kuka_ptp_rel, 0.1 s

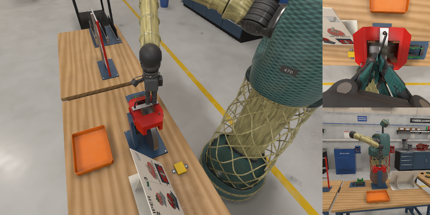R joints 134 68 32 123 92 69 87, 580 -407 364, 1 -2 -100, -64 -77 1, 4. Torso joints 801. Base. Camera 986 34 944, -51 -47 -72, -68 73 1

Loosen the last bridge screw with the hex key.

PTP_REL {A1 1.40, A2 2.69, A3 -0.71, A4 0.01, A5 0.28, A6 1.17, A7 -11.16}
GRIP(0.0)
